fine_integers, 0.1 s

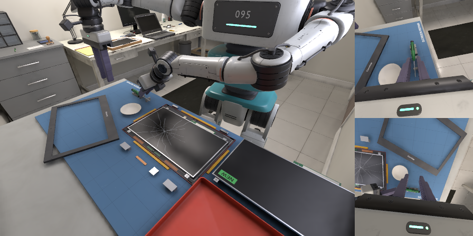R 424 -402 155, 0 0 -100, -16 -99 0, 36. L 310 -334 49, -15 -69 -70, -98 22 0, 20. Base. Camera 801 195 443, -65 -46 -61, -56 83 -2
42380,-40226,15520,-31274,2592,-29,3602,30996,-33370,4900,15361,-19103,6379,2000,0,0,0

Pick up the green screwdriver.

42375,-40222,15525,-31272,2593,-29,3602,31150,-33310,3843,15325,-19134,6368,2000,-1,-1,0
